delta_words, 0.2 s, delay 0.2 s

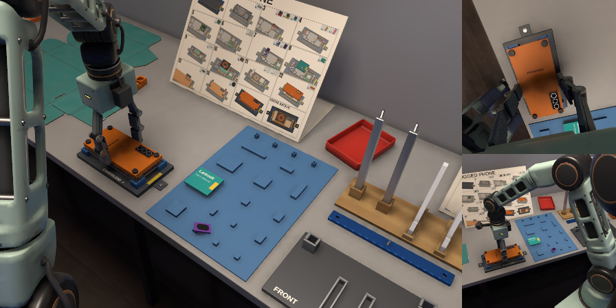R -231 614 683, 0 100 -1, 61 0 79, 77. Base. Camera 671, 1 68 73, 100 -1 0

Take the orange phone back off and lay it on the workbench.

R right 1 up 9 away 2 tipaway 0 close 11 B500500500
